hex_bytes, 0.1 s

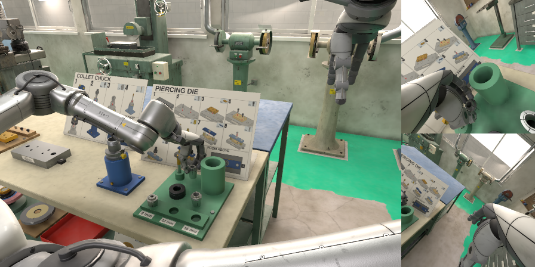R 250 150 488, 0 100 0, 41 0 91, 104, tips 9 -10 133, 25 112 135, 7 113 135, -11 113 131. L -38 477 730, 0 100 0, -69 0 -72, 24, tips 15 -27 134, 26 -67 135, 6 -67 135, -11 -46 60. Base. Camera 1400, -1 44 90, 100 3 0

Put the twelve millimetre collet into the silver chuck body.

8008008008008008000008008008008008008008008008008008008007D582472980080178CE988007E57F87F781C7FC80080D7FA800800800800800800
